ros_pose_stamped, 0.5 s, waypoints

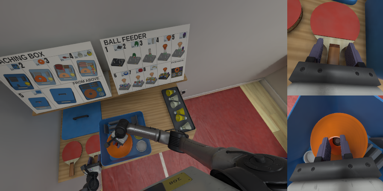R 262 153 952, -41 47 -78, 77 63 -2, 26. L 230 362 831, 84 -8 -53, -9 -100 0, 56. Base. Head -21 67. Camera 215 -21 1743, 37 -14 -92, -35 -94 0
right_pose: {position: {x: 0.2625, y: 0.1529, z: 0.9518}, orientation: {x: -0.409, y: -0.851, z: -0.131, w: 0.302}}
right_gripper: {position: 0.0258}
left_pose: {position: {x: 0.2303, y: 0.3622, z: 0.8313}, orientation: {x: 0.874, y: -0.040, z: 0.484, w: 0.023}}
left_gripper: {position: 0.0560}
base: {forward: 0.0000, left: 0.0000, turn_left: 0.000}
head: {pan: -0.359, tilt: 1.162}

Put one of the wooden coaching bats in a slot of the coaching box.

right_pose: {position: {x: 0.2594, y: 0.1561, z: 0.8958}, orientation: {x: -0.409, y: -0.854, z: -0.134, w: 0.292}}
right_gripper: {position: 0.0284}
left_pose: {position: {x: 0.2303, y: 0.3622, z: 0.8233}, orientation: {x: 0.875, y: -0.032, z: 0.482, w: 0.020}}
left_gripper: {position: 0.0160}
base: {forward: -0.0006, left: -0.0006, turn_left: 0.001}
